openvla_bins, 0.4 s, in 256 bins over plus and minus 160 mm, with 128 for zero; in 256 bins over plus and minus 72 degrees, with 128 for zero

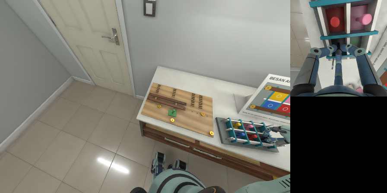R 708 240 555, -4 52 86, 71 -59 39, 12, tips 0 -13 146, 12 7 146, -13 7 145. Base. Head 19 58. Camera 1473, 0 -54 -84

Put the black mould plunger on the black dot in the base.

128 128 128 128 128 128 35 128 112 135 147 140 138 110 139 137 128 128 128 128 128
